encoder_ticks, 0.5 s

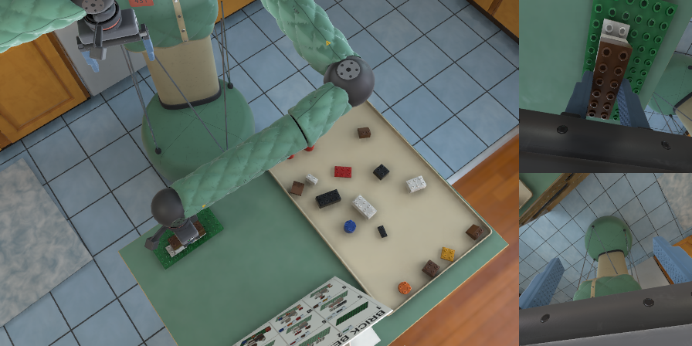R joints 116 40 -75 125 -56 103 -89, 490 -83 449, 0 0 -100, 0 -100 0, 110. L joints 92 21 -100 95 91 -81 7, 773 -59 57, 0 0 -100, -92 -39 0, 31. Torso joints 660. Camera 1204 79 1335, -40 7 -91, 22 97 -3
3363,2506,1196,3471,1414,3219,1041,110,3100,2289,913,3128,3087,1129,2122,31,660

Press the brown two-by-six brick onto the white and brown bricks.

3362,2506,1196,3471,1413,3219,1040,110,3093,2288,910,3125,3080,1134,2122,0,659
